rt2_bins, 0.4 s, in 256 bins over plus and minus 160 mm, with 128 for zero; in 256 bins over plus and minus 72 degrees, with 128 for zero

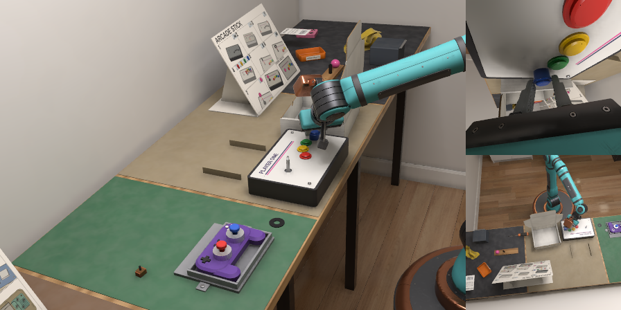R 528 179 933, 54 -44 -72, 63 78 0, 31. Base. Camera -313 1335 1680, 62 -61 -49, -73 -68 -8

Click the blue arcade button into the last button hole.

0 128 128 123 128 128 128 192 128 128 128
